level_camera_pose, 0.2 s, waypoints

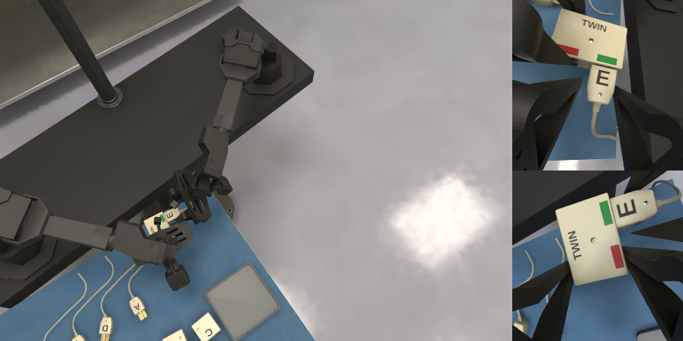R -270 1033 278, -21 90 39, 88 1 47, 54. L -241 1030 342, -55 79 -26, -46 -3 89, 39. Camera 1127, -2 91 41, 100 2 0
R432758319479590539588501547054 L440757335445579474454497589039

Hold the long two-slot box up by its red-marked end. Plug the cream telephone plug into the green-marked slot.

R432758319479590539588501547044 L441759337445580476455496589039
